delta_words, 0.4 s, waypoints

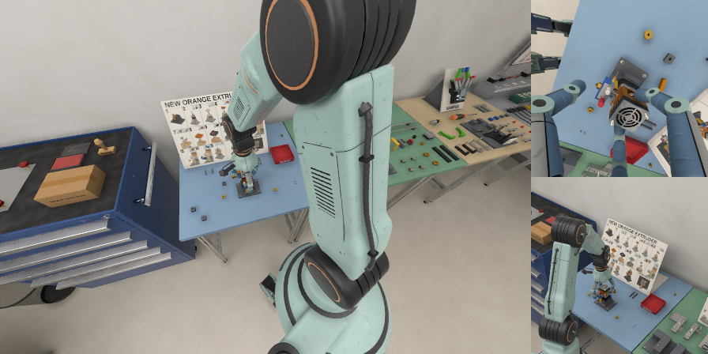R -73 568 400, 0 100 1, -28 -1 96, 67, tips 0 -60 146, 28 16 147, -29 17 147. Base. Camera 678, 0 82 58, 100 0 0

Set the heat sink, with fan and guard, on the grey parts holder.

R close 19t500499500i493495499m508495499 B500500500
